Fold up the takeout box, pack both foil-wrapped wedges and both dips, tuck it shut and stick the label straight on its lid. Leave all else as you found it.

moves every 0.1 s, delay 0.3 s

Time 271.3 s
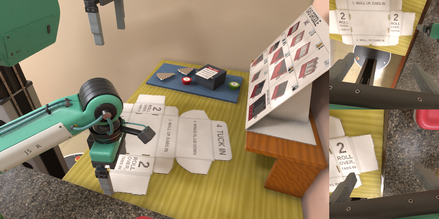C538 R472613336500600500489500401110e388580304 L469546392499600501474501403110e485505482

hold
L498500500499500501500
L496501500498499503500
L493503500497497505500
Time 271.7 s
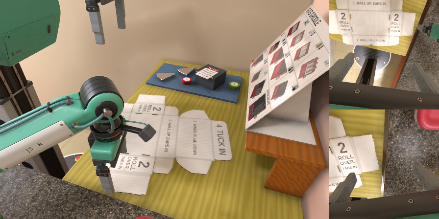C538 R472613337500600500489500401110e388580304 L470546393499600500474500403110e485505483

L490504499495495508500
L486505497493493511500
L484505495492492514500
L481504494491490518500
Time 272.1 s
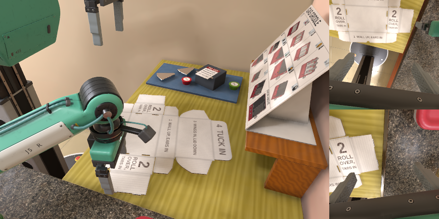C538 R472613337500600500489500401110e388580304 L468547392494600497477496403110e485507483

L479502494490488521500
L478499495490486524500
L479496495490484527500
L481491496491482530500
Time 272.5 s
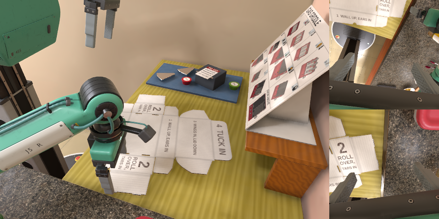C538 R472613337500600500489500401110e388580304 L461549389474595483493480402110e488516487

L483486497492481533500
L488481498493480536500
L495478501494479539500
L502475504495479543500
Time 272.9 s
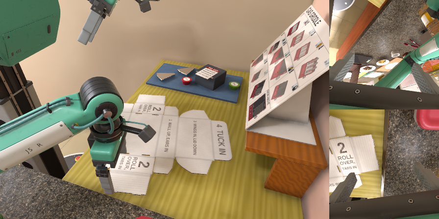C538 R472613337500600500489500401110e388580304 L453547386446574460528471408110e489531495

L511473508497478546500
L520473512498479547500
L529475517499480548500
L538480521500481551500e475549535
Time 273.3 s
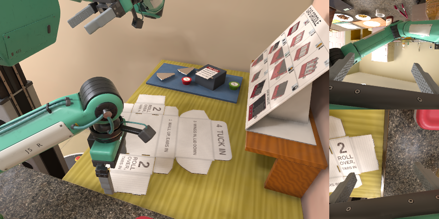C538 R472613337500600500489500401110e388580304 L452538386431532435566493425110e487551506

L545486527500482553500e470548535
L551493532500483553500e467544536
L555501537500485553500e465538537
L557511541499486553500e463534537
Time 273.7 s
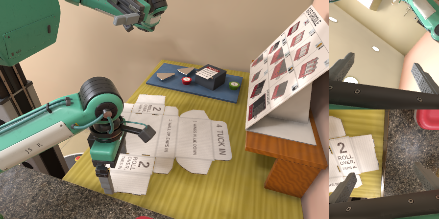C538 R472613337500600500489500401110e388580304 L466529393448485416572545447110e479570521

L557520544498486553500e460530537
L554528547497487552500e459525536
L549535550496487551500e459520535
L542541551496488548500e461515534
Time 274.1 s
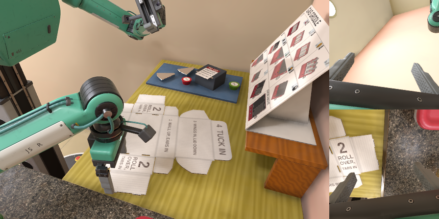C538 R472613337500600500489500401110e388580304 L489532409491460409529586459110e465586538

L536545551495488546500
L530548551495488544500
L522549549495488541500
L515549547495487538500
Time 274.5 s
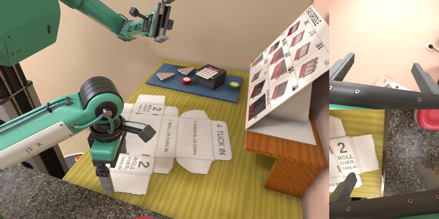C538 R472613337500600500489500401110e388580304 L509547430537465414472584454110e448594553

L508547544495487535500
L503545542495488532500e473494522
L499541538495489528500e478491520
L496537535496489525500e481491517
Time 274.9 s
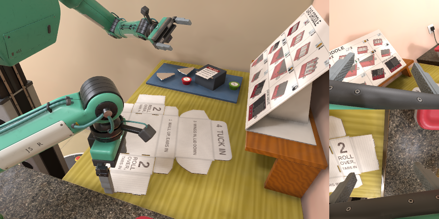C538 R472613337500600500489500401110e388580304 L518569451566490426440553440110e433595566

L493533531497490523500e484492515
L491529527498491520500e486491513
L491524523498492517500
L492519519499493514500
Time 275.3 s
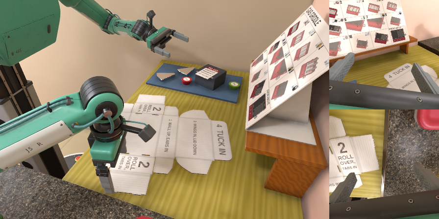C538 R472613337500600500489500401110e388580304 L517586467577514437436522426110e422591575

L493515515499494511500
L494510511499496507500
L496506507500497504500
hold
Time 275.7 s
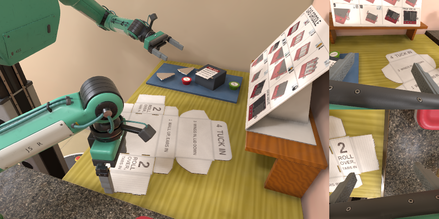C538 R472613337500600500489500401110e388580304 L513596477578531446441505419110e416588580

L498500500500500501500
hold
hold
hold
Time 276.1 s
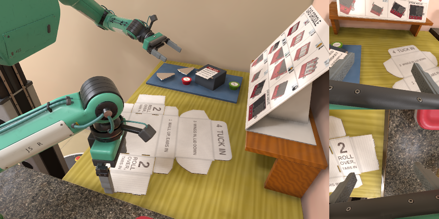C538 R472613337500600500489500401110e389580304 L512598479578535448444502417110e414587581

hold
L498498500
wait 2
R502503502500500500460 L499505498502498504460
R505506505500500500460e507497501 L498511496504497508460
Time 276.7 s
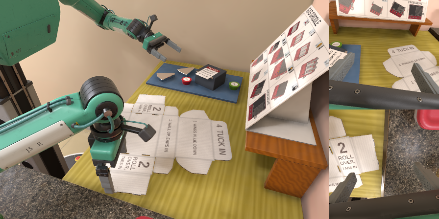C538 R472613337500600500489500401110e389580304 L512598479578535448444501417110e414587582

R508510508500500500460e510494500 L499518493505495513460
R510511509500500500460e511498503 L499522492505494516460
R512515511500500500460 L498524490506494517460
R514516512500500499460 L498523491507494517465
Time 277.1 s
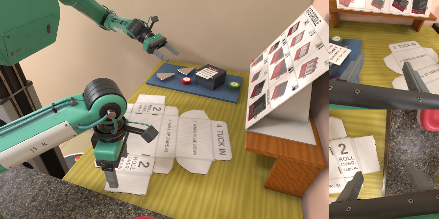C538 R474614339500600500489500401072e390580304 L512601478576543452447500415063e416588580

R514517513500500499476 L498523491507494517500
R514517513 L498523491506494517500
R514517512500500500500 L499524491506494517500
R514517513 L499523492506494517500
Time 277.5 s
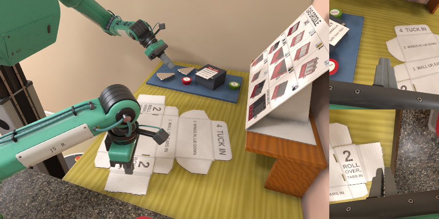C538 R480621343500600500489500401000e395581307 L512612474567565464456495410000e425593573

R515517513 L499523491507493518500
R515517513 L499523491507493517500
R515517512 L498523491506494517500
R514516512 L498523492506494517500
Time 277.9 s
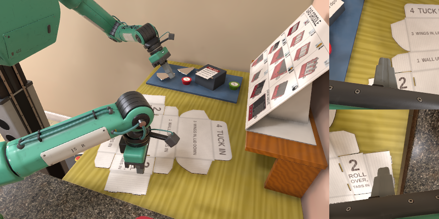C538 R486629349500600500489500401000e400584313 L512622470551583475466493406000e434598561

R514516513 L499523492506493517500
R513516513 L499523491506493517500
R512514511 L498524492506494517500
R510511508 L499522492506495516500
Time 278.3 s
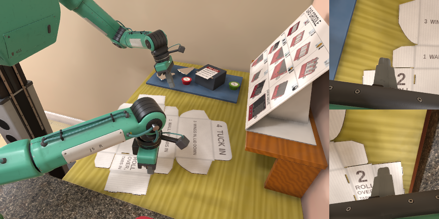C538 R493637354500600500489500401000e406587319 L511633467530595488477495403000e442602549

R508508507 L499517493505495513500
R505506505 L498512495504496509500
L498506498502498505500
R499500501
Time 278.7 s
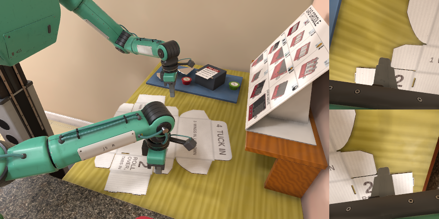C538 R498643358500600500489500401000e411589325 L511643463506600498486498401000e448604536

hold
hold
hold
hold
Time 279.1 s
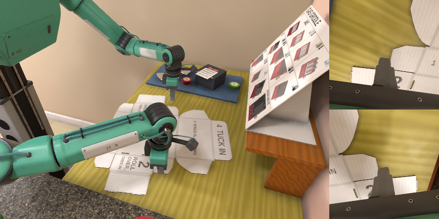C538 R499644359500600500489500401000e412590327 L511645462500600500489500401000e450604531

R499499499 L500500500
hold
R499499499
hold
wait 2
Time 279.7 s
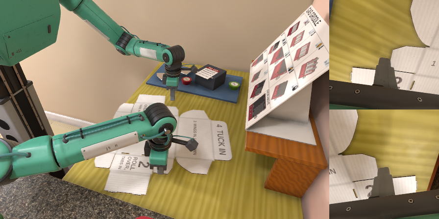C538 R499644359500600500489500401000e412590326 L511645462500600500489500401000e450604531

Le499502495
Le493510487
L499499501e487516480
Le485518476
Le487514478
hold
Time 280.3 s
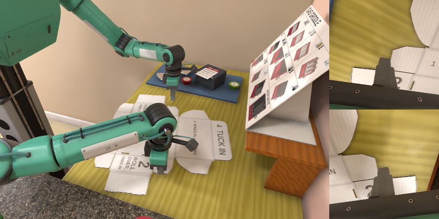C538 R499644359500600500489500401000e412590326 L511645462500600500489500401000e449606529

hold
hold
R499504501 L499505500
R498510501 L498510500
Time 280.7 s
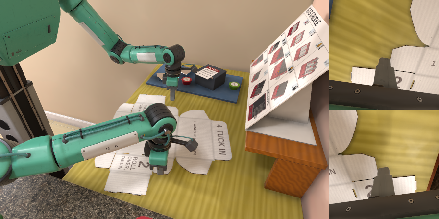C538 R499644359500600500489500401000e412590326 L511645462500600500489500401000e443611522

R498512501 L498513499
R499511501 L498512499500499500500
R499511501 L498513499
R498511501 L498511500
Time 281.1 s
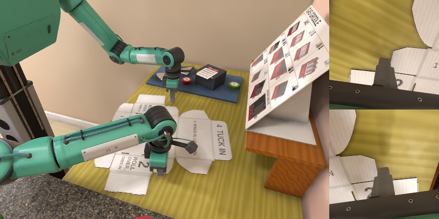C538 R499647359500600500489500401000e412590327 L511648462500600500489500401000e443612522

R498506501 L498507500500500499500
hold
hold
R500500504 L498501498
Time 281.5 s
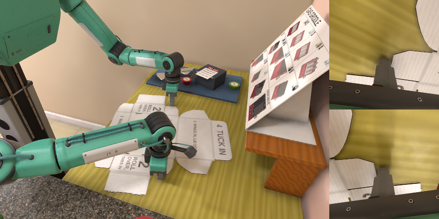C538 R499652359500600500489500401000e411592328 L511653461500600500490500401000e441613521

R500499506 L498499496
R500497507 L498497495
R499493504 L498494497500500500500
R499489502 L498490498
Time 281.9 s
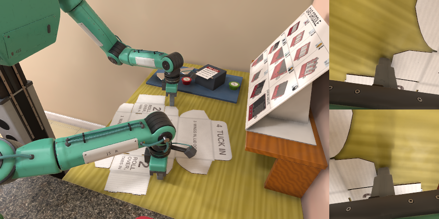C538 R499652360500600500489500401000e411592329 L511653461501600501490501401000e441613521

R499487503 L498487497
R500485505502499500500 L498485496498500500500
R500484507 L498483494497500500500
R500482509503500499500 L498482491497500500500
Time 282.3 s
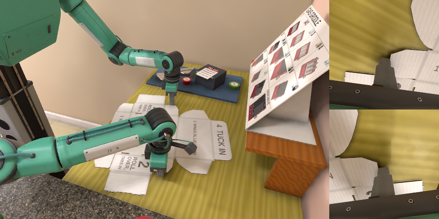C538 R499649361500600500489500401000e412592329 L510650460500600501490501401000e442613520

R500483510503500499500e504495499 L498483491
R500489504 L499489497498500500500
R499498495 L500498505
R498516489501500497500 L500517511498500498500
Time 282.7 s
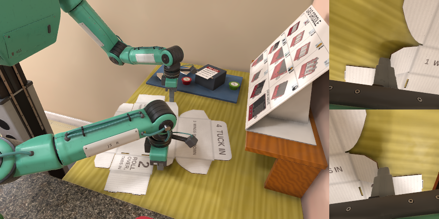C538 R499643363500600502489502401000e412591328 L510644458500600499490499401000e443612519

R497530490502500495500 L500530511497500496500
R498522497505501495500 L499522504494500497500
R499504504508501496500 L499504496491500497500
R501490508510500495500 L499490493489499497500
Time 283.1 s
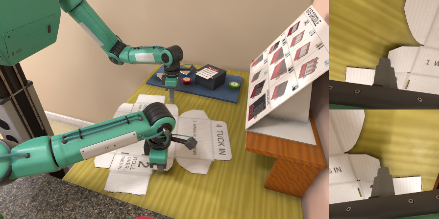C538 R499646361503600504490504401000e411590327 L510647460502600496490496401000e442612521

R500485509511500493500 L498485493488499496500
R500483513512501491500 L497483489486499495500
R500484516512502491500 L497483484486498494500
R501485521510502492500 L496485479489498494500
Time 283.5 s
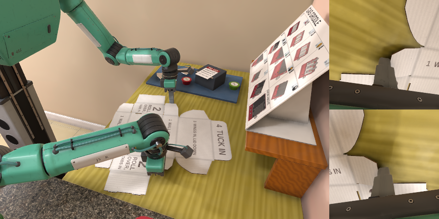C538 R499648362510598516490517402000e406593325 L510649459507598483490484402000e436615524

R502488525506502494500 L496488476492498495500
R502490526503501496500 L496491475496499497500
R502495526 L496495475
R502501526 L496500474
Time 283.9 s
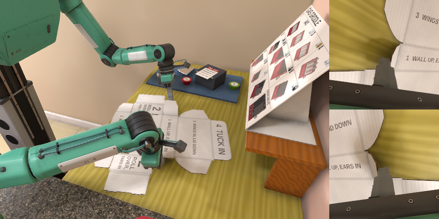C538 R500641369522593530490532406000e400596323 L509642452516593467490468406000e431618525

R502505525 L496505476
R501510523 L497510479
R501513520 L497513481
R501515515498500500500 L497515485502500499500
